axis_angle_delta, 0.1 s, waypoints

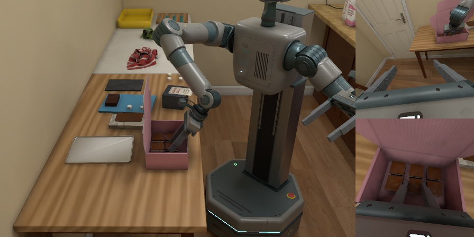R 634 -11 848, 41 -40 -82, -70 -72 0, 44. L 410 475 1048, 80 -32 -50, -45 -88 -15, 128. Base. Camera 1470 913 1708, -59 -63 -51, -73 69 -1

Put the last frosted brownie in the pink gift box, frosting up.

right position: 0.1 0.0 -0.4; rotation: 0.81 -0.45 0.37 0.1; gripper: 4.3
left position: 0.0 -0.1 0.0; rotation: 0.71 -0.70 -0.07 0.1
base: 0.0 0.0 0.1
